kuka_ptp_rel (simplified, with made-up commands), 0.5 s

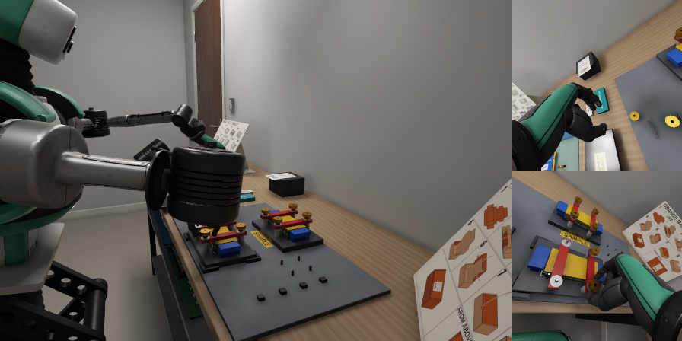R joints 89 28 -95 129 46 -106 116, 386 -26 80, 2 0 -100, 94 -33 2, 17, tips 15 24 124, 15 69 126, 6 44 74, -10 40 66, -21 39 60. L joints 78 76 -67 116 59 -71 53, 519 318 148, 2 0 -100, -98 -18 -2, 35, tips 15 -22 124, 24 -71 125, 6 -72 125, -10 -40 66, -21 -39 60. Torso joints 251. Base. Camera 212 -714 400, 40 89 -23, 91 -41 1

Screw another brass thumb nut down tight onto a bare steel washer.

R: PTP_REL {A1 13.21, A2 10.07, A3 -0.28, A4 5.60, A5 11.09, A6 5.75, A7 -5.45}
R: GRIP(17.2)
L: PTP_REL {A1 -2.04, A2 -9.30, A3 -8.14, A4 0.12, A5 -13.83, A6 -4.47, A7 19.70}
